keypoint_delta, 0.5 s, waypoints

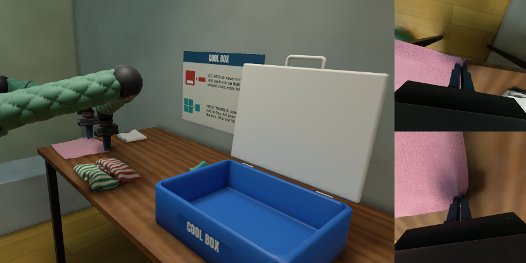R -449 510 1444, 0 100 0, 77 0 64, 5. L -604 510 1635, 1 100 1, 77 -1 64, 5. Camera 525, 1 27 96, 100 -3 0

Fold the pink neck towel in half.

R497502497496501498503501503 L497504498503499502496499497
